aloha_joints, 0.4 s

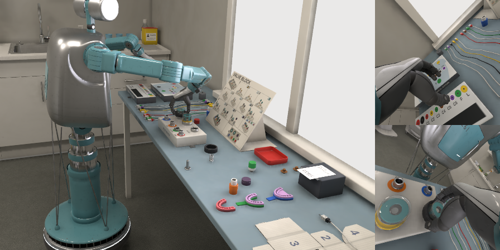R joints 91 29 -100 70 125 -85 -107, 475 -155 79, 0 0 -100, -79 61 -1, 52, tips 15 10 124, 24 76 125, 6 77 126. L joints 46 73 -36 132 52 -78 52, 450 310 165, 0 0 -100, -100 0 0, 54, tips 15 -12 124, 24 -81 125, 6 -81 125. Torso joints 285. Base. Camera -185 -1861 716, 36 86 -36, 93 -37 3
[0.796, 1.267, -0.636, 2.307, 0.912, -1.353, 0.913, 0.56, 0.015, -0.012, 0.124, 0.024, -0.081, 0.125, 0.006, -0.081, 0.125, 1.593, 0.510, -1.740, 1.224, 2.177, -1.482, -1.870, 0.54, 0.015, 0.010, 0.124, 0.024, 0.076, 0.125, 0.006, 0.077, 0.126, 0.285, 0.000, 0.000, 0.000]

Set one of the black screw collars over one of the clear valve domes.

[0.799, 1.266, -0.635, 2.307, 0.914, -1.357, 0.912, 0.56, 0.015, -0.012, 0.124, 0.024, -0.081, 0.125, 0.006, -0.081, 0.125, 1.630, 0.795, -1.806, 1.622, 2.078, -0.883, -1.080, 0.39, 0.015, 0.031, 0.121, 0.023, 0.066, 0.123, 0.007, 0.066, 0.122, 0.284, 0.000, 0.000, 0.000]
